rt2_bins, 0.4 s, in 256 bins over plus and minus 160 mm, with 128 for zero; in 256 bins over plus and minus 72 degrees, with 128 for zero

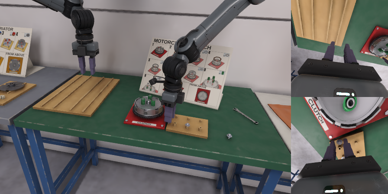R 115 -157 44, 0 0 -100, 97 -23 0, 27. L 181 212 177, 0 0 -100, 8 -100 0, 32. Base. Camera -579 -187 488, 87 17 -46, 20 -98 3

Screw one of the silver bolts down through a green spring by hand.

0 128 128 123 128 128 128 217 128 128 128 128 128 128 169 128 128 128
